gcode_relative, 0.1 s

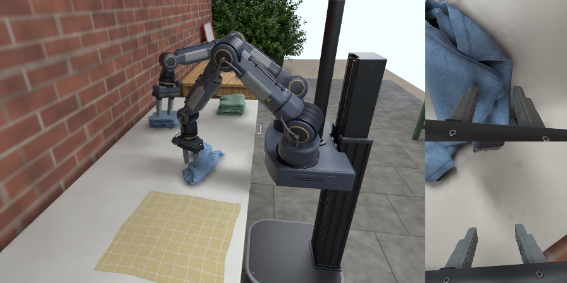R 623 1 1019, 14 16 -98, 50 84 21, 50. L 489 98 831, 0 0 -100, 88 -48 0, 45. Base. Camera 212 1088 1457, 16 -88 -46, -99 -17 -3

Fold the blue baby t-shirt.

T2 G91 G1 X-0.1 Y0.0 Z-0.5 A0.0 B0.0 C0.0 S36.6
